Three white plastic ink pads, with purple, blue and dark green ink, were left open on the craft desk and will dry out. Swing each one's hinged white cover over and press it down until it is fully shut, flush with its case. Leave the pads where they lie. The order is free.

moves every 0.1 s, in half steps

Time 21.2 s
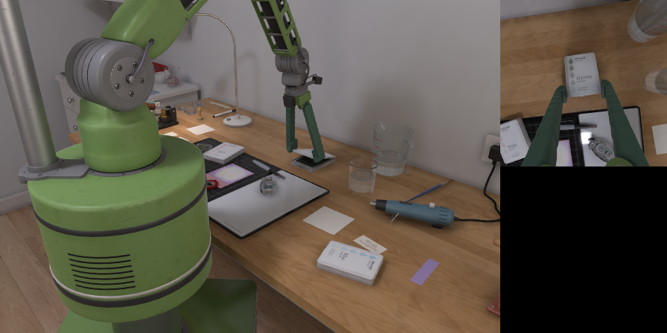C526 R543647575516598514568500426095e491490518

R494538493499500502500
R497532497
R498524499
R500516500
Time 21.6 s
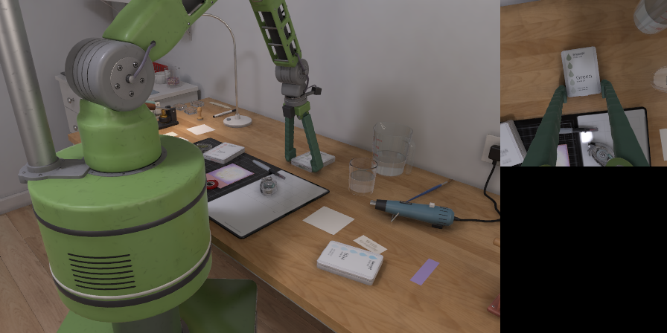C526 R542654574515598514568500426095e493494520

R500508500
hold
hold
hold
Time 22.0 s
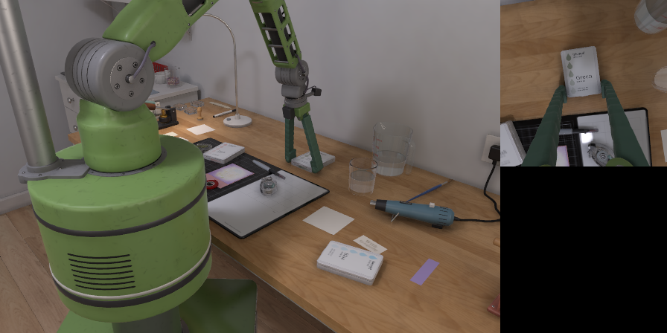C526 R542655574515598514568500426095e493495521

R500500500
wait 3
R500500500500500500513
hold
hold
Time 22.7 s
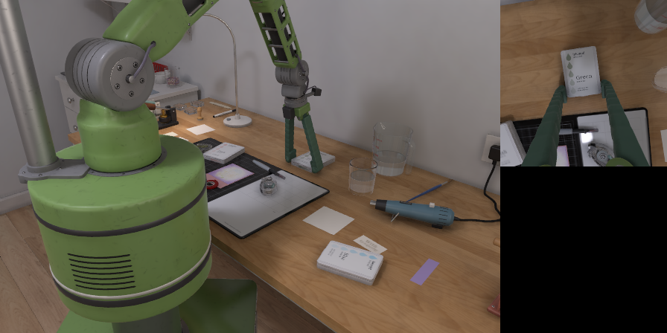C526 R542655574515598514568500426094e493495521

hold
hold
hold
hold
hold
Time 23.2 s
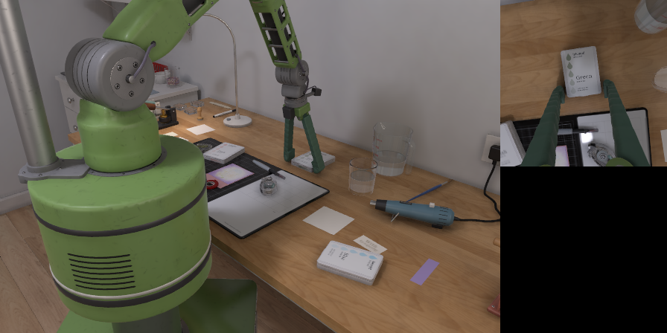C526 R542655574515598514568500426108e493495521

R497478501
R490454502
R466438507498496499500
R442436514496492500500
